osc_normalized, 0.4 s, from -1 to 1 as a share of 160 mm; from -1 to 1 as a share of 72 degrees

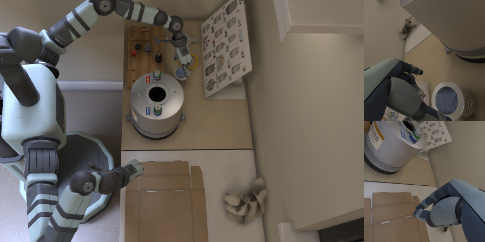R 360 -264 1048, 0 0 -100, 83 56 0, 0, tips 13 37 104, 14 46 105, 5 37 57, -8 35 50. L 613 224 903, 1 1 -100, -39 92 0, 60, tips 13 10 103, 13 -89 104, 5 -37 62, -8 -33 56. Base. Camera 372 -599 2264, 14 38 -91, 99 -14 9

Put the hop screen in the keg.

[0.000, 0.000, 0.000, 0.000, 0.000, 0.000, 0.99, 0.000, 0.000, 0.000, 0.000, 0.000, 0.000, 0.000, 0.000, 0.000, 0.000, 0.000, 0.000, 0.017, 0.036, -0.235, -0.006, 0.012, -0.002, -0.49, 0.000, 0.000, 0.000, 0.000, 0.000, 0.000, 0.000, 0.000, 0.000, 0.000, 0.000, 0.000, 0.000, 0.000, 0.000]
